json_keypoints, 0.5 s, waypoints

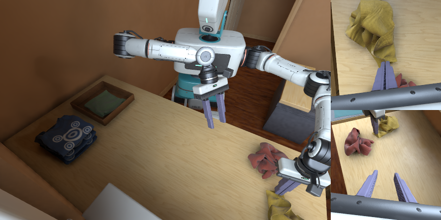R 439 59 181, 38 32 -87, 64 -77 0, 50. L 602 314 31, 3 -1 -100, -16 -99 1, 2. Base. Camera 906 -62 690, -69 -13 -71, -18 98 0
{"right": {"points": [393.3, 20.3, 284.4, 416.5, 85.9, 180.6, 461.5, 32.4, 180.4]}, "left": {"points": [599.0, 315.9, 150.5, 600.7, 303.6, 30.7, 604.2, 325.1, 30.5]}, "base": [0.0, 0.0, 0.000]}

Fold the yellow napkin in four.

{"right": {"points": [393.1, 20.3, 284.5, 416.4, 85.9, 180.7, 461.4, 32.4, 180.6]}, "left": {"points": [599.5, 299.0, 222.7, 616.1, 283.3, 104.3, 619.1, 307.7, 104.0]}}
